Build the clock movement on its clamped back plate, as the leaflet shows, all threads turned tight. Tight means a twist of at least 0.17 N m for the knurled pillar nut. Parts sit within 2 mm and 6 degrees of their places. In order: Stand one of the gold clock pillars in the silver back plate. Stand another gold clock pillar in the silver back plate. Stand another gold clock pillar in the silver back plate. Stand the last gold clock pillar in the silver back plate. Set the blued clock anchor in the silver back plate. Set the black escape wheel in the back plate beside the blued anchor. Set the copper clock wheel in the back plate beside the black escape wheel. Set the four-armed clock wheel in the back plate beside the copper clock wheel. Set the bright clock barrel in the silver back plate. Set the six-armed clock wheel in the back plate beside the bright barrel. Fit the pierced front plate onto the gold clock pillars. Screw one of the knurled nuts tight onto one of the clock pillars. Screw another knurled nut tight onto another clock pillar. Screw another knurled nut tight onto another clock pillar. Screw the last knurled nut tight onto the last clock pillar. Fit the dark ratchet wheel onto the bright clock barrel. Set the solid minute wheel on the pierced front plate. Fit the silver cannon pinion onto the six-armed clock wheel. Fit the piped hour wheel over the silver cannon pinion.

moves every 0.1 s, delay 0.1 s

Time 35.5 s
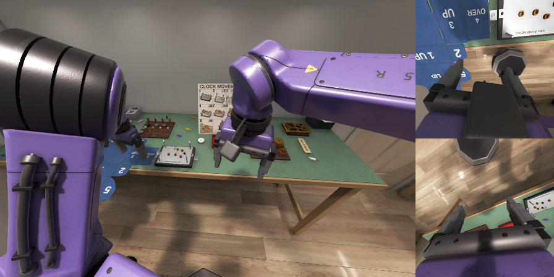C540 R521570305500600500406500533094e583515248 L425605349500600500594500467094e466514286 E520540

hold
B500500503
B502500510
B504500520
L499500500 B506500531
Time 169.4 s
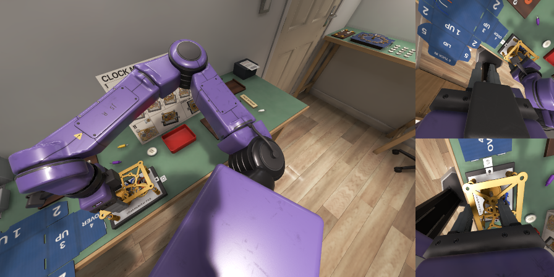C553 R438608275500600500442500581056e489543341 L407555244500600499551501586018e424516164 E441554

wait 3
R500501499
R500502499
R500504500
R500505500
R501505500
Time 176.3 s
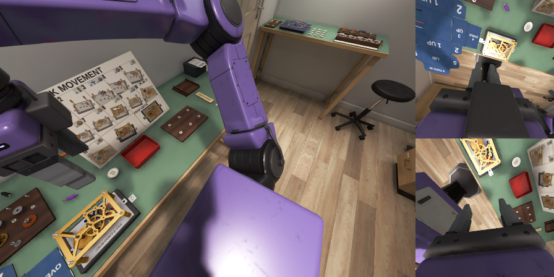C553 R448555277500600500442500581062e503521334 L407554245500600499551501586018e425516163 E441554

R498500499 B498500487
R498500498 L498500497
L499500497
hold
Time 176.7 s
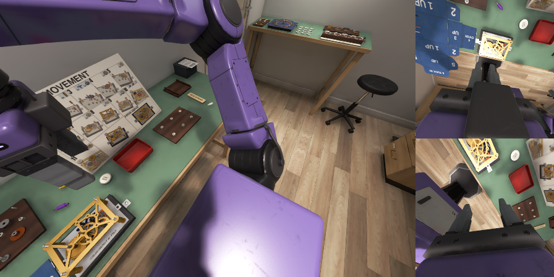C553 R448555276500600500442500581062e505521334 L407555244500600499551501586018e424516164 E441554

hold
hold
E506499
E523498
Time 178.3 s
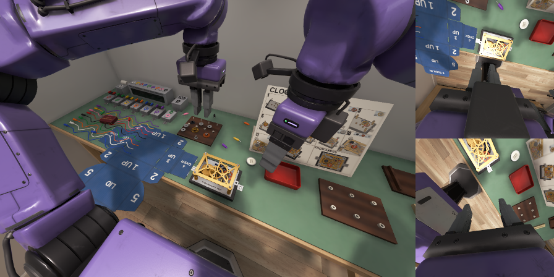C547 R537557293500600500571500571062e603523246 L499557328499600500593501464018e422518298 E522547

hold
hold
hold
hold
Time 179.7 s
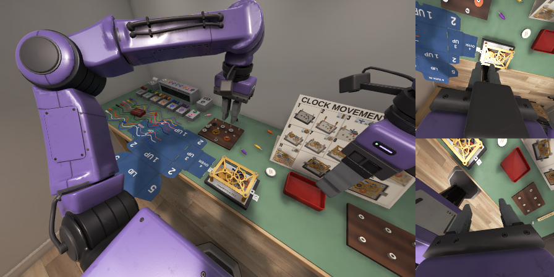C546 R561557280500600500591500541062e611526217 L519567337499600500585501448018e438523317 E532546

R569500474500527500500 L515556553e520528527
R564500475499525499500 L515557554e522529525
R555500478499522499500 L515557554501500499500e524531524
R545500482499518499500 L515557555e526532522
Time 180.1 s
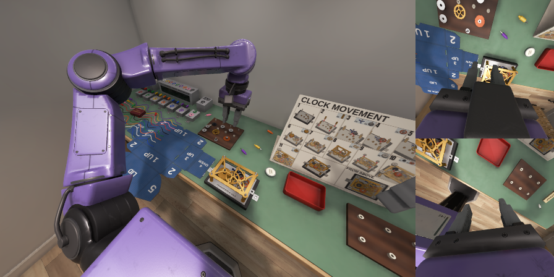C546 R586557271499600500600501509062e618533201 L524587356499600499585500448032e445532326 E532546

R532499487500513499500 L515557555e529534520
R522499492500509499500 L515556554e532536518
R512500496 L514554551
L513550546
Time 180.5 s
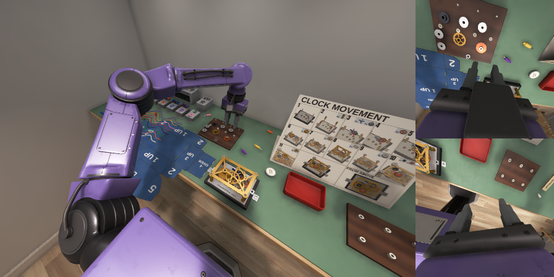C546 R596557267500600501600500495062e619536194 L528604372499600499585500448032e455543333 E532546

L511543540
L509535532
L506525523
L505516515
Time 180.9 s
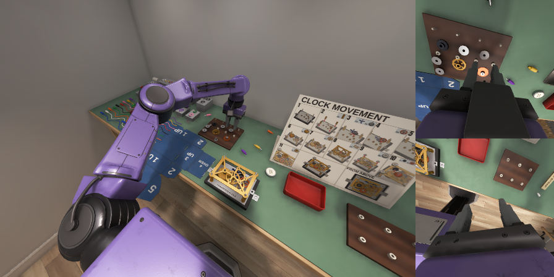C546 R597557267500600500600500493062e620536193 L532620387499600499585500448032e466553336 E532546

L503508508
hold
hold
hold
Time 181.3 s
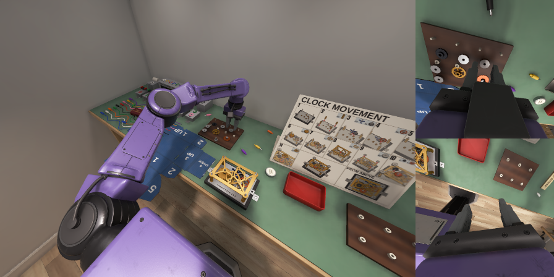C546 R597557267500600500600500493062e620536193 L533623390500600500585500448032e469557336 E532546

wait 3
L500501500500501500500
L500502500
L500504500500502500500
L500506500500502500500
L500509500500503500500
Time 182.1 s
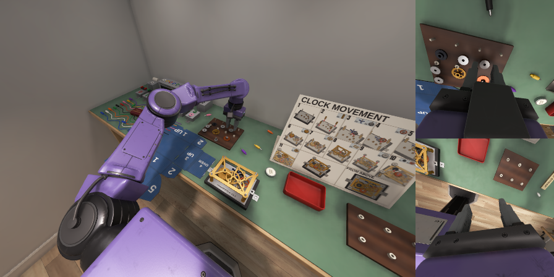C546 R597557267500600500600500493062e619536193 L533624390500600500584500446032e469557336 E532546

L500511500500503500500
L500512500
L500511500500502500500
L500508500
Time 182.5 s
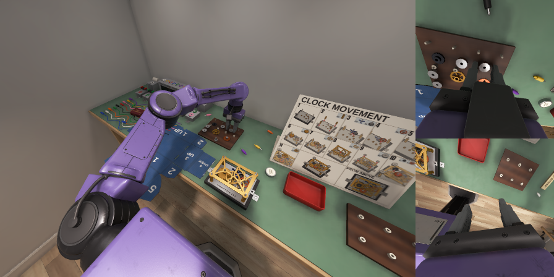C546 R597557267500600500600500493062e619536193 L533627390500600500583500444032e470559337 E532546

L500505500
hold
hold
hold
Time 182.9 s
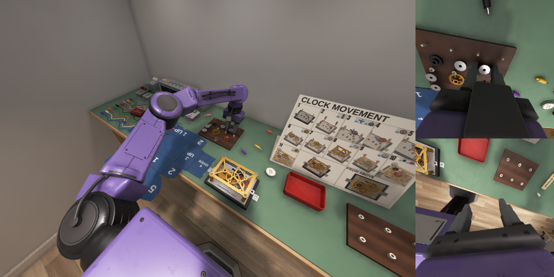C546 R597557267500600500600500493062e620536193 L533629390500600500582500443032e470560337 E532546

L500500500500500500468
hold
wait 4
L500498500
L500495500
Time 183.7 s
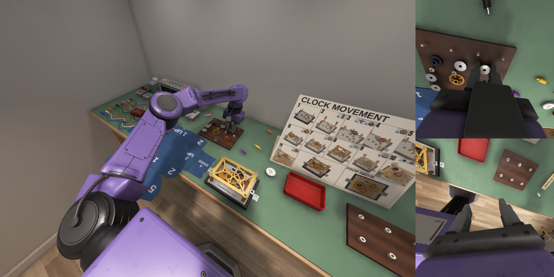C546 R597557267500600500600500493062e620536193 L533629390500600500582500443023e470560337 E532546

L500490499
L500484497500499500500e496495500
L500478490500498500500
L500474482500497500500
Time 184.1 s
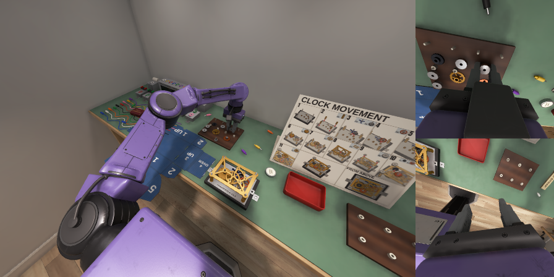C546 R597557267500600500600500493062e619536193 L533627389500600500582500443023e469559336 E532546

L500472469500495500500
R500499499 L499471458499493500500
L499473444499490500500
L499477434499489500500e473469491
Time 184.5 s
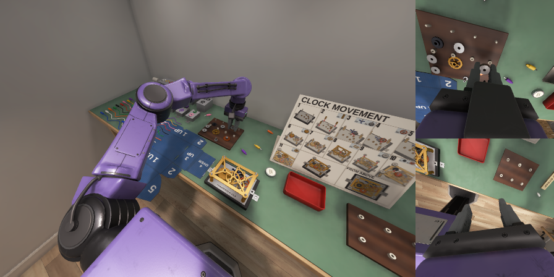C546 R597557267500600500600500493062e619536193 L533618381500600501585500448023e463551336 E532546

L499483425499487500500e476470489
L500487420499487500500e480472487
L499490418499486500500e486471485
L499491417499486501500e491471483
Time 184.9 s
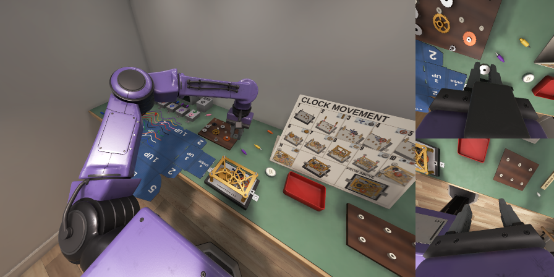C546 R597557267500600500600500493062e620536193 L534611358501600501592500460023e455541332 E532546

L499491417499486501500e496471482
L499491417499486500500e501471479
L499490418499486500500e504471477
L499490422499486500500e507472476
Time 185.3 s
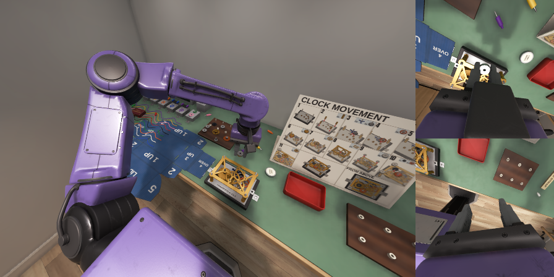C546 R597557267500600500600500493062e619536193 L534609334500600501596500473023e453531326 E532546

R500500500 L499492429499488500500e510475477
L499495439499490500500e511479479
L499501452499492500500e511485483
L500504464499494500500e511490488
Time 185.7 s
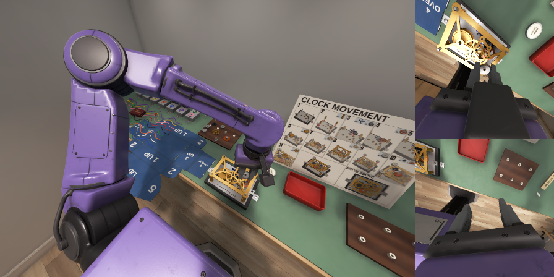C546 R597557267500600500600500493062e619536193 L534605307500600501599500489023e455522318 E532546

L500507477499496500500
L500509487
L500508495
L500507499
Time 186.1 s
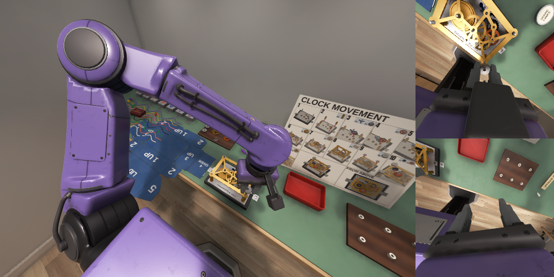C546 R597557267500600500600500493062e619536193 L534607297500600500600500495023e458519315 E532546

hold
hold
hold
hold
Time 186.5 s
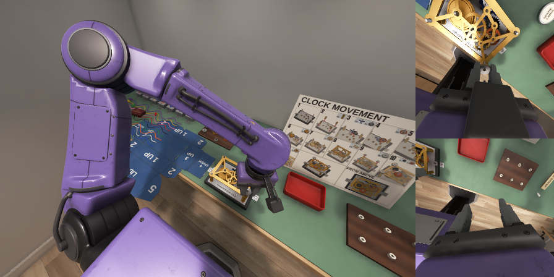C546 R597557267500600500600500493062e619536193 L534609297500600500600500495023e459520315 E532546

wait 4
L500501500
L500503500
L500505500
L500506499
L500506500
L500506500
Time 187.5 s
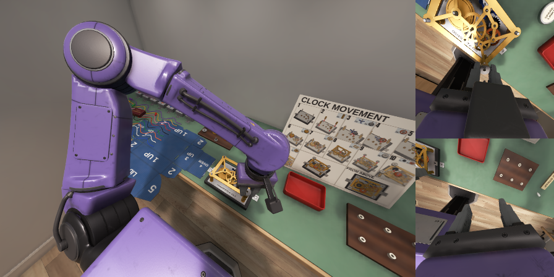C546 R597557267500600500600500493062e619536193 L534610297500600500600500495023e460520315 E532546

L500506500
L500506500
L500506500
L500505500
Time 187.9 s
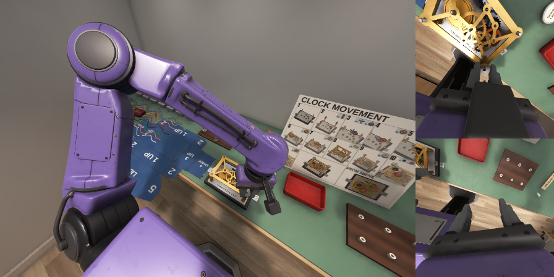C546 R597557267500600500600500493062e619536193 L534612297500600500600500495023e461520316 E532546

L500503500
L500502500
hold
hold
L500501500500514500500e500508508
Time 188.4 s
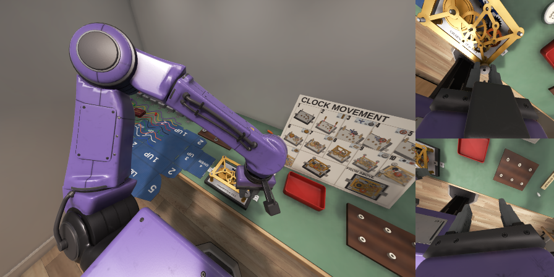C546 R597557267500600500600500493062e620536193 L534613297500600500600500495023e461520316 E532546

L500501500500531500500
L500501500500550500500e498523522
L500501500500564500500e497529526
L500501500500572500500e497533528
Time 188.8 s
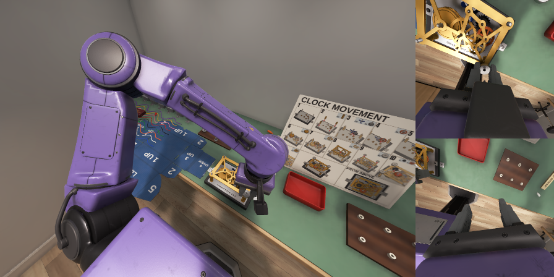C546 R597557267500600500600500493062e619536193 L534613297500600500591500459023e461524319 E532546

L500501499500576500500
L500501499500577500500e499535524
L500501499500577500500
L500501500500576500500e500536520
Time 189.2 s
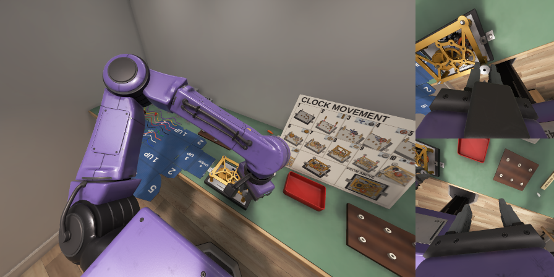C546 R597557267500600500600500493062e619536193 L534613297500600500539500408023e460534328 E532546

L500501500500576500500
L500501500500576500500e501537517
L500501500500577500500
L500501500500577500500e502535513
